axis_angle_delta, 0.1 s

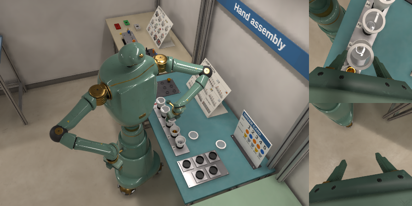R 330 -357 155, -1 0 -100, 96 30 -1, 85. L 232 204 127, -34 6 -94, 15 99 0, 74. Base. Camera 1042 -657 1547, -52 44 -73, 64 77 2

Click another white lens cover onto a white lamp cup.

right position: 0.0 0.0 0.0
left position: -1.3 0.3 -1.0; rotation: 0.29 0.94 -0.19 0.1; gripper: 6.8
base: 0.0 0.0 0.0
